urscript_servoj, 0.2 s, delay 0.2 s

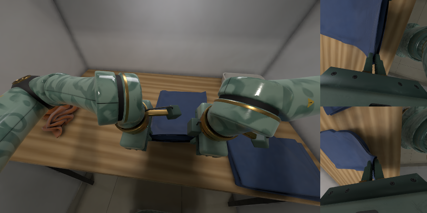R joints 108 31 -86 139 -133 109 -17, 369 -73 938, 24 11 -96, -97 1 -24, 8. L joints 92 27 -72 139 126 -132 64, 364 67 935, 23 -11 -97, -97 1 -24, 8. Torso joints 227. Base. Head 7 47. Camera 195 9 1259, 67 8 -74, 12 -99 0
servoj([1.8824, 0.5404, -1.4987, 2.4333, -2.3183, 1.9067, -0.2950]) # right
rq_move(236) # right
servoj([1.6002, 0.4712, -1.2546, 2.4337, 2.1914, -2.2961, 1.1134]) # left
rq_move(237) # left
set_torso([0.227])
set_base([0.000, 0.000, 0.0000])
set_head([0.1199, 0.8282])

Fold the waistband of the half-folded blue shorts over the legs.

servoj([1.9475, 0.5351, -1.4067, 2.4153, -2.1930, 1.9564, -0.3264]) # right
rq_move(242) # right
servoj([1.7200, 0.4617, -1.2113, 2.4124, 2.3463, -2.2779, 1.1337]) # left
rq_move(243) # left
set_base([0.000, 0.000, -0.0002])
